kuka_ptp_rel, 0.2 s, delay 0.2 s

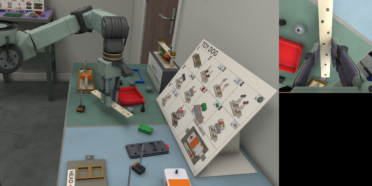R joints -26 104 74 119 70 96 -23, 551 -236 68, 0 0 -100, -95 -30 0, 25. Torso joints 544. Base. Camera 276 -950 497, 42 78 -46, 90 -43 10

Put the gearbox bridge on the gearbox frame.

PTP_REL {A1 -4.28, A2 1.61, A3 -1.27, A4 -0.83, A5 -2.15, A6 0.58, A7 -10.63}
GRIP(0.2)
